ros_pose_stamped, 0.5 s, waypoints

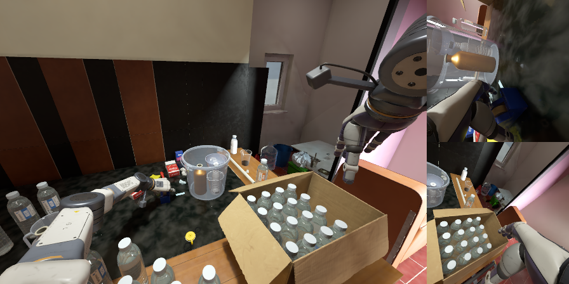R 520 -39 508, 0 0 -100, 100 0 0, 96, tips 15 -12 123, 21 106 124, 4 106 125, -13 107 122, -28 104 102. L 610 674 42, 40 41 -82, -72 69 -1, 62, tips 15 6 124, 15 -98 125, 6 -44 74, -10 -40 66, -21 -39 60. Base. Camera 130 49 680, 79 48 -39, 52 -85 0
right_pose: {position: {x: 0.5198, y: -0.0387, z: 0.5085}, orientation: {x: 0.707, y: 0.707, z: -0.001, w: 0.000}}
right_gripper: {position: 0.0960}
right_thumb: {thumb_x: 0.0149, thumb_y: -0.0120, thumb_z: 0.1231}
right_index: {index_x: 0.0211, index_y: 0.1056, index_z: 0.1242}
right_middle: {middle_x: 0.0039, middle_y: 0.1063, middle_z: 0.1253}
right_ring: {ring_x: -0.0125, ring_y: 0.1067, ring_z: 0.1216}
right_little: {little_x: -0.0281, little_y: 0.1044, little_z: 0.1022}
left_pose: {position: {x: 0.6100, y: 0.6742, z: 0.0417}, orientation: {x: -0.377, y: 0.877, z: 0.113, w: 0.276}}
left_gripper: {position: 0.0622}
left_thumb: {thumb_x: 0.0152, thumb_y: 0.0061, thumb_z: 0.1243}
left_index: {index_x: 0.0154, index_y: -0.0984, index_z: 0.1252}
left_middle: {middle_x: 0.0062, middle_y: -0.0437, middle_z: 0.0745}
left_ring: {ring_x: -0.0097, ring_y: -0.0404, ring_z: 0.0663}
left_little: {little_x: -0.0213, little_y: -0.0390, little_z: 0.0598}
base: {forward: 0.0000, left: 0.0000, turn_left: 0.000}

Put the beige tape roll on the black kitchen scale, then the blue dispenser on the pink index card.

right_pose: {position: {x: 0.5189, y: -0.0392, z: 0.5089}, orientation: {x: 0.707, y: 0.707, z: 0.000, w: 0.000}}
left_pose: {position: {x: 0.6130, y: 0.6776, z: 0.0331}, orientation: {x: -0.377, y: 0.877, z: 0.116, w: 0.274}}
left_gripper: {position: 0.0409}
left_thumb: {thumb_x: 0.0152, thumb_y: -0.0098, thumb_z: 0.1245}
left_index: {index_x: 0.0154, index_y: -0.0850, index_z: 0.1255}
left_middle: {middle_x: 0.0059, middle_y: -0.0437, middle_z: 0.0745}
left_ring: {ring_x: -0.0098, ring_y: -0.0401, ring_z: 0.0663}
left_little: {little_x: -0.0212, little_y: -0.0389, little_z: 0.0597}
